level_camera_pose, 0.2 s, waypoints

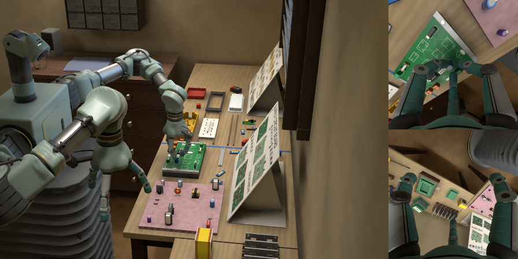R -194 666 954, 0 100 0, 14 0 99, 142, tips 0 -82 147, 71 41 147, -71 41 147. L -71 916 1590, 1 100 1, -38 1 -93, 22, tips 0 20 146, 17 -9 147, -16 -9 147. Base. Camera 984, 0 46 89, 100 0 0
R452666488500600500514500599142t500500500i500500500m500500500 L482729648501600501462501407022t500500500i500500500m500500500 B500500500

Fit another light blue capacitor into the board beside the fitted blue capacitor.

R452667488 L486733620501600500457500410023m501501500
